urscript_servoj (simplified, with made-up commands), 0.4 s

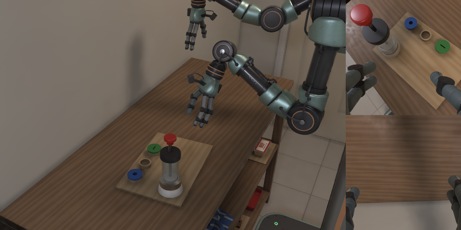R joints 48 -18 66 -13 -115 -82, 615 -87 307, 0 0 -100, 0 100 0, 126, tips 0 -75 146, 12 74 147, -12 74 147. L joints -4 7 127 -18 -108 127, 415 351 231, 23 40 -89, 70 -70 -13, 79, tips 0 49 145, 12 -47 147, -12 -47 146. Torso joints 927. Base. Camera -33 1335 928, 40 -74 -54, -88 -47 0
right: servoj([0.8447, -0.3215, 1.1441, -0.2343, -2.0039, -1.4266])
right: rq_move(0)
right: set_thumb([0.000, -0.075, 0.146])
right: set_index([0.012, 0.074, 0.147])
right: set_middle([-0.012, 0.074, 0.147])
left: servoj([-0.0771, 0.1234, 2.2155, -0.3113, -1.8791, 2.2177])
left: rq_move(95)
left: set_thumb([0.000, 0.049, 0.145])
left: set_index([0.012, -0.047, 0.147])
left: set_middle([-0.012, -0.047, 0.146])
set_torso([0.927])
set_base([0.000, 0.000, 0.0000])

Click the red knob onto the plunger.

right: servoj([0.8443, -0.3202, 1.1444, -0.2327, -2.0035, -1.4269])
left: servoj([-0.0833, 0.0670, 2.2110, -0.3757, -1.8542, 2.1854])
left: rq_move(94)
left: set_index([0.012, -0.048, 0.147])
left: set_middle([-0.012, -0.048, 0.146])
set_base([0.000, 0.000, -0.0002])
